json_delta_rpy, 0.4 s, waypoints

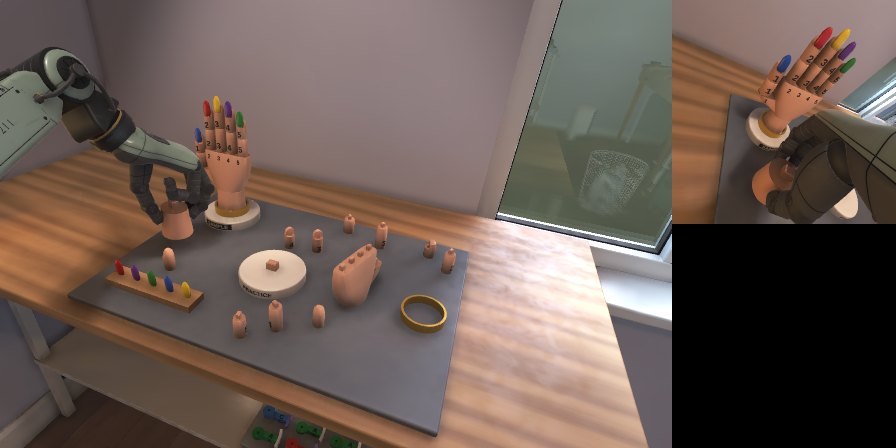R 603 99 844, 0 0 -100, 87 -49 0, 37, tips 19 28 148, 31 83 150, 8 84 150, -13 49 72. Base. Camera 143 -391 1206, 79 32 -52, 40 -91 6

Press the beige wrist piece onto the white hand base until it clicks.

{"arm": {"position": {"x": -1.2, "y": -91.4, "z": 22.1}, "rotation": {"roll": -0.2, "pitch": 0.1, "yaw": 15.0}, "grip": 0.19, "thumb": {"thumb_x": 5.0, "thumb_y": 41.0, "thumb_z": -15.0}, "index": {"index_x": -3.0, "index_y": -20.5, "index_z": -6.5}, "middle": {"middle_x": -1.0, "middle_y": -18.5, "middle_z": -7.5}, "ring": {"ring_x": -0.5, "ring_y": 1.5, "ring_z": -3.9}}}
